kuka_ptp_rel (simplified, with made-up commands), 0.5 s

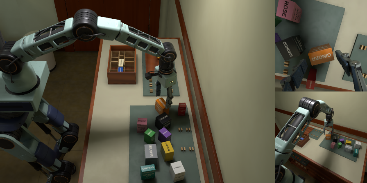R joints 4 58 10 63 -10 59 -21, 670 15 107, 0 0 -100, -47 88 0, 81. Torso joints 370. Base. Camera 528 -906 1077, 1 71 -71, 100 -1 1

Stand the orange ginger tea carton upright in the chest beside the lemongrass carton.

PTP_REL {A1 -0.18, A2 1.48, A3 -0.20, A4 -0.06, A5 -0.13, A6 -1.42, A7 0.14}
